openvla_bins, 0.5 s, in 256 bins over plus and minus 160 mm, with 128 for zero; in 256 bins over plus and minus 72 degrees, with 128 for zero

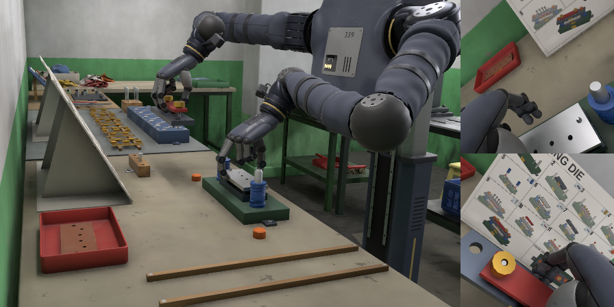R -145 -118 1256, -3 97 23, -93 6 -36, 26, tips 16 26 124, 24 67 125, 5 66 125, -10 42 56, -22 42 51. L 26 41 1080, -5 97 22, 90 -5 44, 70, tips 16 -3 124, 24 -88 125, 6 -88 125, -10 -41 63, -22 -39 59. Base. Camera 352, 3 -97 -23

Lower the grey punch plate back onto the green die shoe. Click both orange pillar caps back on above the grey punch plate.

152 134 102 128 128 128 30 128 128 128 128 128 128 128 128 128 128 128 128 128 128 128 135 97 105 128 132 129 178 127 126 128 128 129 128 128 128 128 128 129 130 128 128 128 128 128 128
